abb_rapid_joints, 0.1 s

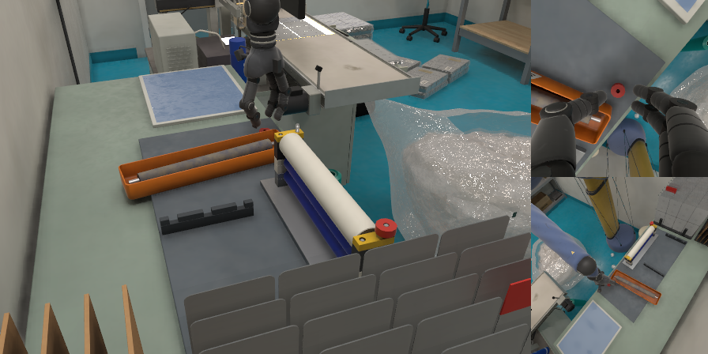R joints 92 86 -120 80 -62 5 -116, 507 -900 931, 0 0 -100, -94 -35 0, 42, tips 0 -33 177, 15 32 178, -15 32 178. Torso joints 905. Base. Camera 1008 55 1442, -39 -74 -54, -88 47 -2
MoveAbsJ [91.6,86.4,-120.3,79.6,-61.7,4.7,-116.1], vmax, fine, tool0;
g_MoveTo 42.2;
Set_thumb [0.0,-33.0,176.6];
Set_index [15.2,31.6,178.0];
Set_middle [-15.2,31.8,178.3];
Set_torso [904.7];
Set_base [0.0,0.0,0.0];

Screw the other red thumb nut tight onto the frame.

MoveAbsJ [92.6,86.4,-121.4,79.9,-61.3,4.5,-115.7], vmax, fine, tool0;
g_MoveTo 42.7;
Set_thumb [0.0,-33.1,176.6];
Set_index [15.2,32.3,177.6];
Set_middle [-15.2,32.1,177.9];
Set_torso [903.8];
